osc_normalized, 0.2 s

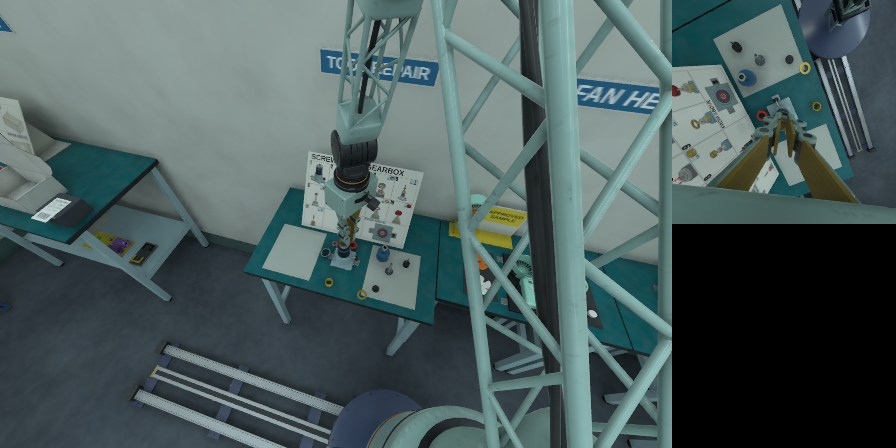R 525 336 174, -1 0 -100, -86 51 1, 10. Camera 51 232 864, 58 18 -79, 29 -96 0

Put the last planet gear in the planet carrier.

[0.007, -0.001, -0.065, 0.000, 0.000, 0.000, 1.00]
